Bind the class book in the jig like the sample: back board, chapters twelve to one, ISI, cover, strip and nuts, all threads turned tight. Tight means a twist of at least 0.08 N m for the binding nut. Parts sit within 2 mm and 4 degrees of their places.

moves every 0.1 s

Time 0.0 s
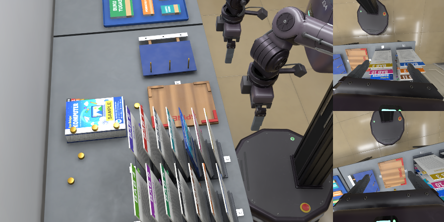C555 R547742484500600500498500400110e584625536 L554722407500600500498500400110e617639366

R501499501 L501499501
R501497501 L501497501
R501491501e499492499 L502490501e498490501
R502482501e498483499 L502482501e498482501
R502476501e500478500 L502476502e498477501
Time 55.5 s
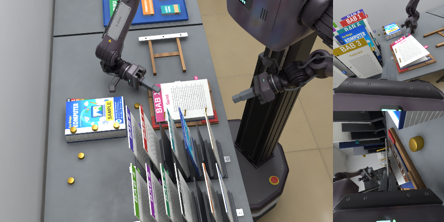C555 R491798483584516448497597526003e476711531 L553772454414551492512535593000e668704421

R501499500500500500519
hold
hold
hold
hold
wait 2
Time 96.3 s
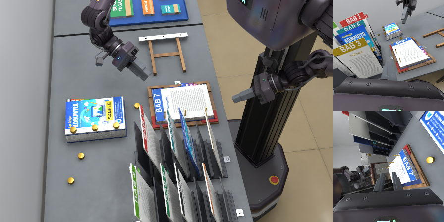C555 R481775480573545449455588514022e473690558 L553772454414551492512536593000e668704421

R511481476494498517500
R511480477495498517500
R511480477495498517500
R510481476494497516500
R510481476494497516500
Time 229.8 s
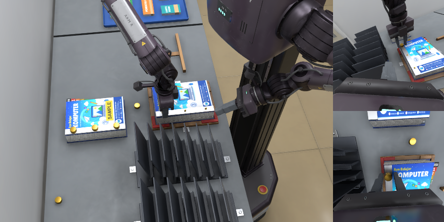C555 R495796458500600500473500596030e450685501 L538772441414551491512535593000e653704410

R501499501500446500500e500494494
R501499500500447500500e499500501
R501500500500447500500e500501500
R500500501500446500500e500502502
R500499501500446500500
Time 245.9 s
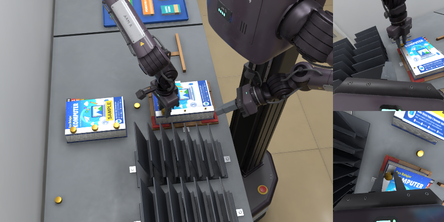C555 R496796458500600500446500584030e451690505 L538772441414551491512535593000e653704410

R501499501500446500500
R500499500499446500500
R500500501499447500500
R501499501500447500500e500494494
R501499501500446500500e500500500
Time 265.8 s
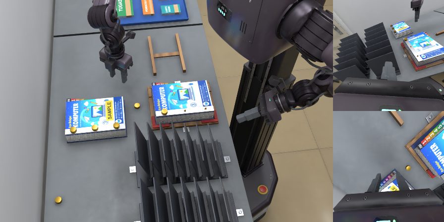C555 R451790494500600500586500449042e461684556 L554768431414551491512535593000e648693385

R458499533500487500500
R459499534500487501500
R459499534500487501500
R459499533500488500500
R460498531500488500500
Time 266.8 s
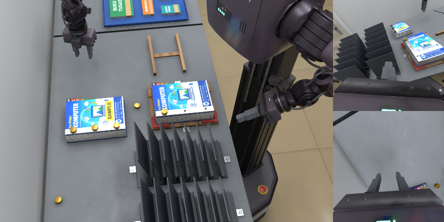C555 R418789519500600500598500480042e464680562 L554768432414551491512536593000e648693385

hold
hold
B501501503
R501500500 B504504512
B508508525
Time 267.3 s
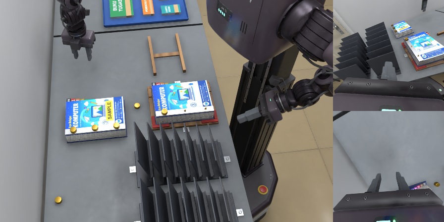C555 R417790515500600500598500482042e463680559 L555768430414551489509536593000e649693385

B512513539
B515517550
B518521559
B520523566
B522524571
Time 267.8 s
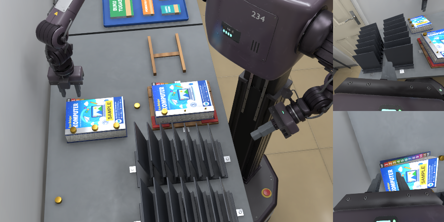C555 R413789466500600500600500504042e449680523 L565768413419551471489535593000e665693390

B522525573
B522526573
B521525571
B519523566
B517520559
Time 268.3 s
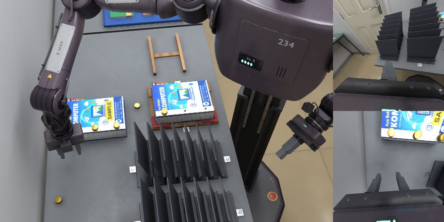C555 R422789407500600500595500531042e441680471 L583768397429551451465535587000e686693402

B515517550
B512513539
B508509526
B504504513
hold
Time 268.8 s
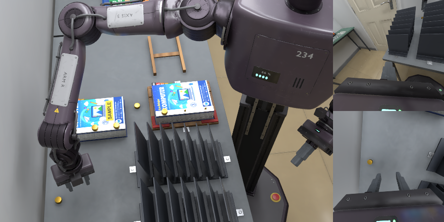C555 R430789384500600500591500541042e442680446 L591768392435551443455535582000e694693409

hold
hold
hold
hold
hold
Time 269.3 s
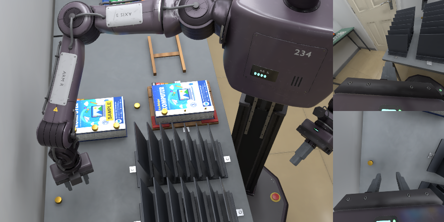C555 R429790385500600500591500541042e442680446 L590768392435551443456535582000e694693409

hold
hold
hold
R499500500500503500500
R498502500499506500500
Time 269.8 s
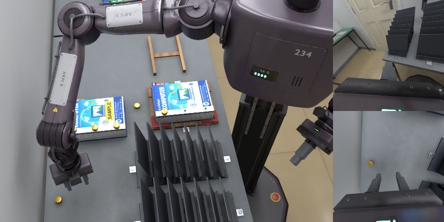C555 R429790385500600500593500538042e442680446 L591768392435551443456536582000e694693409

R496504499499510500500
R493505499499515501500
R492506499498517501500
R492506499498517500500
R491505499498518500500
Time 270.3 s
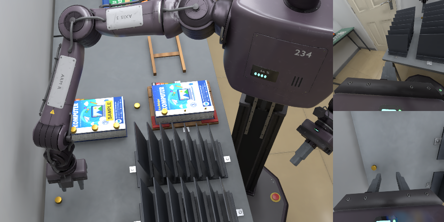C555 R424793384499600497600501510042e443682445 L591768392435551443456536582000e694693409

R492506499499518501500
R491506499499518501500
R491506499498518501500
R492506499498517500500
R492506499498517500500
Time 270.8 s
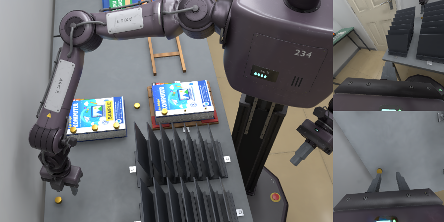C555 R419797383497600495597501476042e443684443 L591768392435551443456536582000e694693409

R491506499498518501500
R491506499499518501500
R492506499499517500500
R492506499498517500500
R491506499498518501500
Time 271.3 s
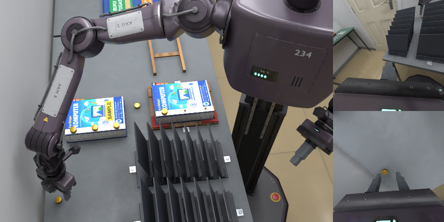C555 R414801382495600494583501444042e444687441 L591768392435551443456535582000e694693409

R491506499498518501500
R492506499499517501500
R492506499499516500500
R495510499499511500500e503505492
R498512501499505501500
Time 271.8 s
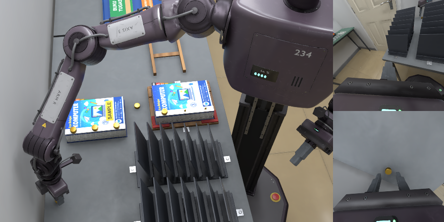C555 R409807381492599493565500424042e445691437 L590768392435551443456536582000e694693409

R501508500
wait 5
R501498500
hold
R501498500
hold
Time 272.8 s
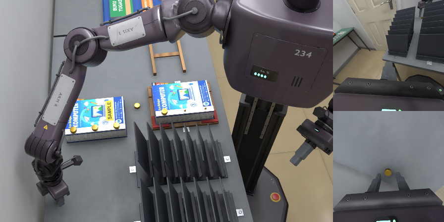C555 R409808381492599493565500424042e445692437 L590768392435551443456536582000e694693409

hold
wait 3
R501504501
R502509502
R502511502
R501510501
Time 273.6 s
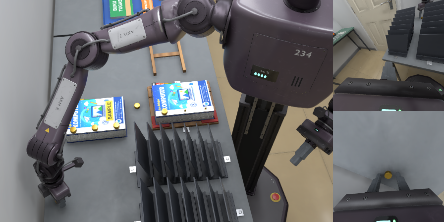C555 R410812382492599493565500424042e446694435 L591768392435551443456536582000e694693409

R501506501
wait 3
R501498500500500500460
R501498500500500500460
R501499500500500500460
hold
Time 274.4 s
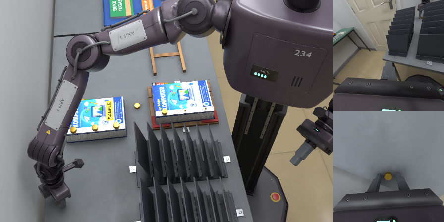C555 R410813382492599493565500424042e446695434 L591768392435551443456536582000e694693409

R501499501
R501499501500500500466
hold
hold
R501495501
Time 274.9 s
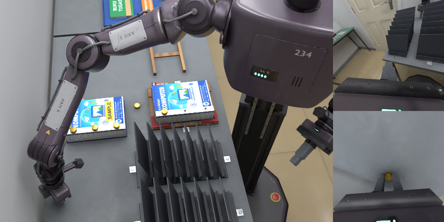C555 R410813382492599493565500424020e446695434 L591768392435551443456536582000e694693409

R501489501
R500484500
R501482500
R501486501
hold
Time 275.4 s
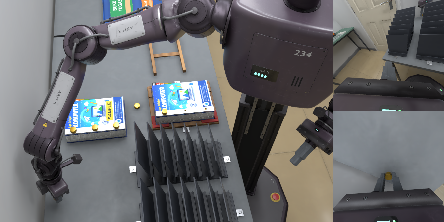C555 R410806382492599493565500424020e445691438 L591768392435551443456536582000e694693409

R501498500
hold
hold
R508494501500498500500
R516487501500494500500
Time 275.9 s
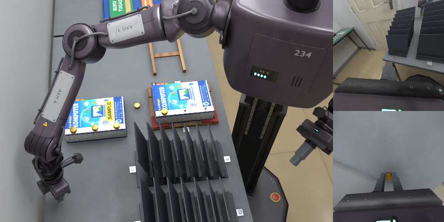C555 R412805382492599493567500425020e445691439 L590768392435551443456536582000e694693409

R527477501500490500500
R537470500501486500500
R542467500501484499500
R544466501501483499500
R544465500501483499500
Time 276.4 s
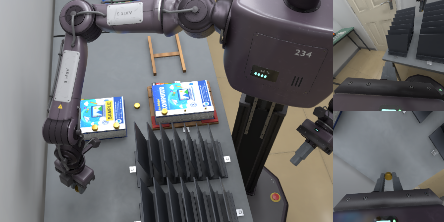C555 R430790382494600493583501444020e443681449 L591768392435551443456536582000e694693409

R544466500501483499500
R543466500501483499500
R543466501501483499500
R543466501501483499500
R544466500501483499500
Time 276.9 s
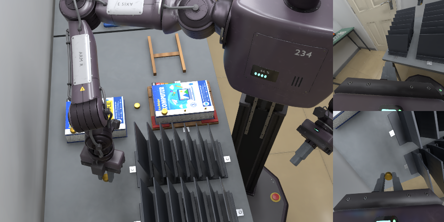C555 R456769381498600493597500477020e443676454 L591768392435551443456536582000e694693409

R545469500502483500500
R546474501502482500500
R546485500501482499500e498503483
R547495501501482499500e499505476
R547500501501482500500e500508470
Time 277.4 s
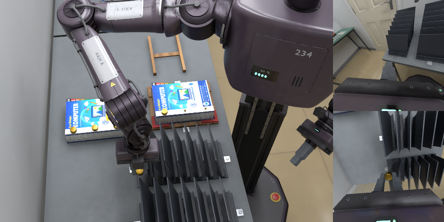C555 R478760381500600495600500508020e442677446 L591768392435551443455535582000e694693409

R547502501501482500500e501506465
R547504500501481500500e503501458
R548505501501481500500e506498453
R547506501501482500500e510494449
R547506501501482500500e515490445
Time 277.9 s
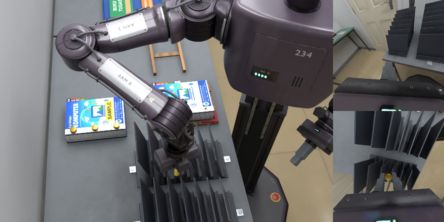C555 R506763381501600497589500546020e444677422 L591768392435551443456535582000e694693409

R546506501501482500500e521487443
R546506502501481500500e530483441
R546506502501481500500e536487444
R546505501500482501500e542491447
R545506501500483501500e544494452
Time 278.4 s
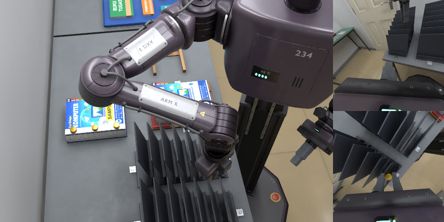C555 R532767381500600499568501574020e462671390 L591768392435551443455535582000e694693409

R542506501501483500500e543499463
R532504502501487500500
R520502502500492499500
R508501502500496499500
R501500501
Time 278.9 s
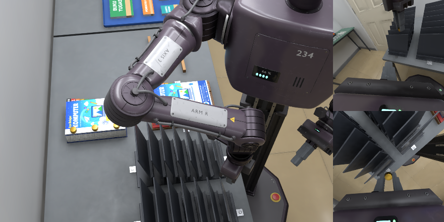C555 R544769381500600500554500584020e477671378 L591768392435551443455535582000e694693409

hold
R500499501
hold
B496499493
B489497481
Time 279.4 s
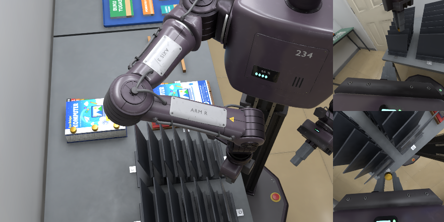C555 R544769382500600501555499583020e476671379 L590768392434551444457535583000e694693409

B481494468
R498499505499500500500 B473492456
B467491446
B462490438
B459490431
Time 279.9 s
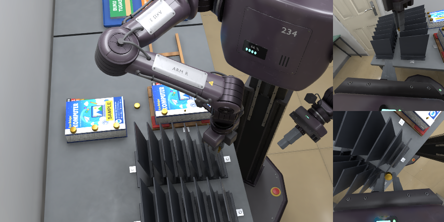C555 R535769408500600500570500571020e469671414 L583768409425551458474535590000e688693404

B456490427
B456489426
B457489428
B459490431
B462491437
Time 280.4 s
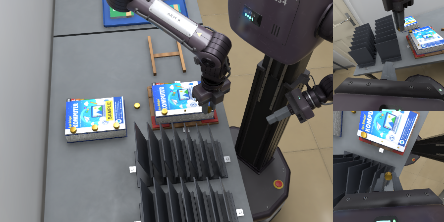C555 R531769444500600500587500549020e469671468 L577768432416551480499536593000e678693399

B467491444
B473493454
L500500499 B480495466
B487496479
hold
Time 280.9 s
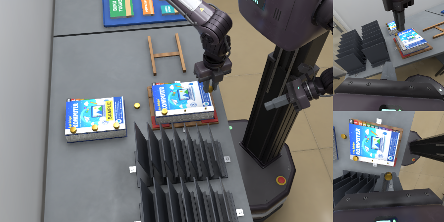C555 R534769462500600500593500537020e477671499 L578768444414550492512536593000e671693397

hold
hold
hold
hold
hold
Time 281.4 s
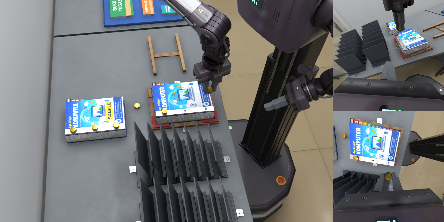C555 R533769461500600500593500537020e477671499 L577768443414551492512535593000e671693397

hold
hold
hold
R500503501499497500500
R500506502499494499500
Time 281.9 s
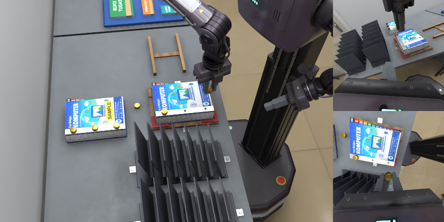C555 R533770462500600499592500540020e477672499 L577768443414551492512535593000e671693397

R500511503498490499500
R499516503497486498500
R499519502496484498500
R499520502496483498500
R499519502497483498500
